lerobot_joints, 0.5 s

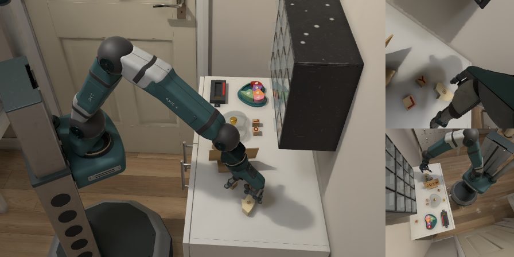R joints 52 23 103 30 -3, 406 -415 858, -16 15 -97, 64 -74 -22, 65, tips 15 -8 124, 16 100 126, 6 43 74. Torso joints 481. Base. Camera -44 -1013 1855, 31 65 -70, 89 -45 -2
{"j1.pos": 51.6, "j2.pos": 22.8, "j3.pos": 103.0, "j4.pos": 30.0, "j5.pos": -3.0, "grip.pos": 68, "thumb_x.pos": 15.4, "thumb_y.pos": -8.4, "thumb_z.pos": 124.0, "index_x.pos": 15.5, "index_y.pos": 99.6, "index_z.pos": 125.6, "middle_x.pos": 6.5, "middle_y.pos": 43.5, "middle_z.pos": 73.9, "t1.pos": 481.4, "forward.pos": 0.0, "left.pos": 0.0, "turn_left.pos": 0.0}

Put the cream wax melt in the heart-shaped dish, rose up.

{"j1.pos": 51.8, "j2.pos": 23.5, "j3.pos": 101.5, "j4.pos": 32.7, "j5.pos": 0.0, "grip.pos": 68, "thumb_x.pos": 15.4, "thumb_y.pos": -8.4, "thumb_z.pos": 124.2, "index_x.pos": 15.6, "index_y.pos": 102.7, "index_z.pos": 124.3, "middle_x.pos": 6.5, "middle_y.pos": 43.6, "middle_z.pos": 73.4, "t1.pos": 481.4, "forward.pos": 0.0, "left.pos": 0.0, "turn_left.pos": 0.0}
